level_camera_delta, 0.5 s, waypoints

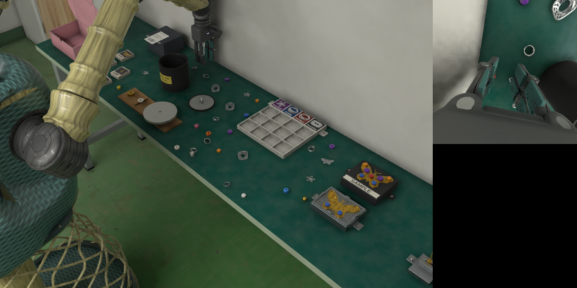R -97 1068 1731, -1 100 0, -75 -1 -66, 36. Camera 1923, -3 66 75, 100 5 0

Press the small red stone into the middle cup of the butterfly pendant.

R499508510501500498500
